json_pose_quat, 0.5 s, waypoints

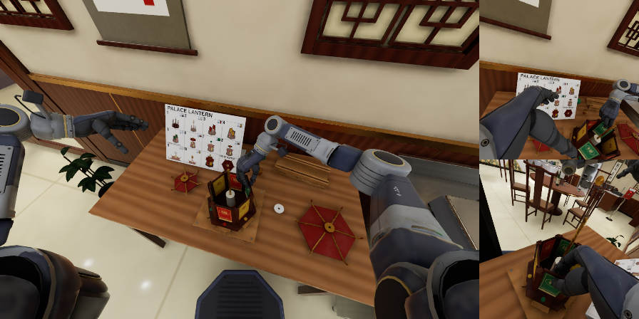R 454 -30 178, -31 -6 -95, -27 96 3, 0, tips 15 38 125, 24 53 126, 7 53 125, -10 43 56, -22 41 51. L 490 324 389, -11 -78 -62, -99 14 0, 96, tips 15 12 123, 21 -106 124, 4 -106 125, -13 -107 122, -28 -104 102. Base. Camera 111 2 739, 64 0 -77, 1 -100 0
{"right": {"position": [0.454, -0.030, 0.178], "rotation": [0.161, 0.138, -0.977, 0.007], "gripper": 0.000, "thumb": [0.015, 0.038, 0.125], "index": [0.024, 0.053, 0.126], "middle": [0.007, 0.053, 0.125], "ring": [-0.010, 0.043, 0.056], "little": [-0.022, 0.041, 0.051]}, "left": {"position": [0.490, 0.324, 0.389], "rotation": [0.330, 0.590, -0.679, 0.288], "gripper": 0.096, "thumb": [0.015, 0.012, 0.123], "index": [0.021, -0.106, 0.124], "middle": [0.004, -0.106, 0.125], "ring": [-0.013, -0.107, 0.122], "little": [-0.028, -0.104, 0.102]}, "base": [0.000, 0.000, 0.000]}

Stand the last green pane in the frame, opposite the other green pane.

{"right": {"position": [0.454, -0.030, 0.155], "rotation": [0.159, 0.138, -0.978, 0.007], "thumb": [0.015, 0.037, 0.125], "index": [0.024, 0.054, 0.126], "middle": [0.006, 0.054, 0.125], "ring": [-0.011, 0.043, 0.055]}, "left": {"rotation": [0.329, 0.590, -0.679, 0.288]}}
